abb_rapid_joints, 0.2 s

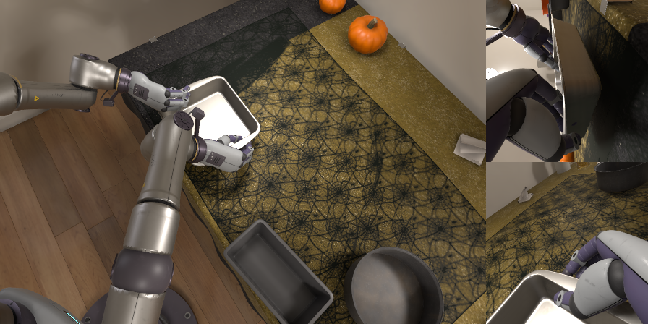R joints -31 83 34 107 -69 -17, 719 61 62, 75 15 -65, 6 -99 -16, 3, tips 17 41 137, 24 65 138, 5 55 135, -12 57 134. L joints 24 56 80 -106 -52 -19, 717 283 67, 80 -20 -56, 14 98 -15, 11, tips 17 -36 136, 24 -63 138, 5 -63 137, -12 -58 134. Camera 398 -170 861, 32 22 -92, 64 -77 4
T_ROB_R: MoveAbsJ [-31.0,82.6,33.6,107.5,-68.5,-16.7], vmax, fine, tool0;
T_ROB_R: g_MoveTo 2.9;
T_ROB_R: Set_thumb [17.1,40.6,136.8];
T_ROB_R: Set_index [23.7,65.4,137.9];
T_ROB_R: Set_middle [5.5,54.7,135.1];
T_ROB_R: Set_ring [-12.3,57.4,133.8];
T_ROB_L: MoveAbsJ [24.3,55.6,80.2,-106.0,-52.0,-19.4], vmax, fine, tool0;
T_ROB_L: g_MoveTo 10.7;
T_ROB_L: Set_thumb [17.4,-36.1,135.9];
T_ROB_L: Set_index [23.5,-63.4,138.0];
T_ROB_L: Set_middle [5.5,-63.3,137.0];
T_ROB_L: Set_ring [-12.4,-58.0,133.9];

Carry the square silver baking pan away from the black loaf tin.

T_ROB_R: MoveAbsJ [-31.5,85.3,31.2,107.3,-69.0,-16.5], vmax, fine, tool0;
T_ROB_R: g_MoveTo 0.0;
T_ROB_R: Set_thumb [17.3,57.9,130.8];
T_ROB_R: Set_index [22.8,54.5,134.1];
T_ROB_R: Set_middle [5.5,55.2,134.8];
T_ROB_R: Set_ring [-12.4,57.3,133.8];
T_ROB_L: MoveAbsJ [25.7,56.9,79.5,-106.3,-51.9,-20.5], vmax, fine, tool0;
T_ROB_L: g_MoveTo 0.0;
T_ROB_L: Set_thumb [14.8,-50.3,131.3];
T_ROB_L: Set_index [22.5,-51.6,134.1];
T_ROB_L: Set_middle [5.5,-56.6,133.7];
T_ROB_L: Set_ring [-11.9,-58.0,133.9];
